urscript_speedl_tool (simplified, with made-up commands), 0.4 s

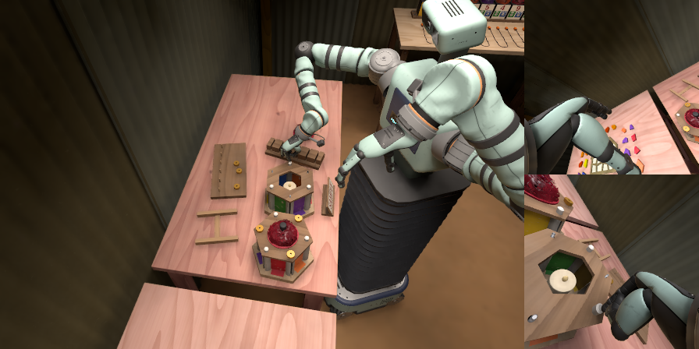R 76 954 904, -1 100 0, -98 -1 -22, 0, tips 18 37 67, 15 38 104, 5 36 62. L 174 458 394, 0 100 0, 97 0 24, 81, tips 13 10 103, 18 -89 104, 3 -90 105. Base. Camera 1987, -3 76 66, 100 3 0

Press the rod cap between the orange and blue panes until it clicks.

right: speedl(in_tool([0.000, -0.002, 0.016, 0.00, 0.00, 0.00]), a=5)
right: rq_move(255)
right: set_thumb([0.000, 0.000, 0.000])
right: set_index([0.001, 0.003, 0.001])
right: set_middle([0.000, 0.000, 0.000])
left: speedl(in_tool([-0.001, 0.001, 0.000, 0.00, 0.00, 0.00]), a=5)
left: rq_move(0)
left: set_thumb([0.000, 0.000, 0.000])
left: set_index([0.000, 0.000, 0.000])
left: set_middle([0.000, 0.000, 0.000])
set_base([0.000, 0.000, 0.000])
